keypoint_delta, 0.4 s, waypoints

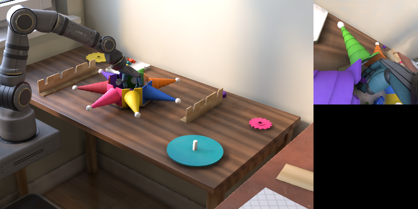R -92 825 1690, -7 100 -1, 99 7 9, 17, tips 12 25 105, 18 53 106, 3 55 105. Base. Camera 844, 0 46 89, 100 -1 0

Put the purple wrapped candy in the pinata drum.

R499499500491500499511501500t500496500i500506500m500504500 B500500500
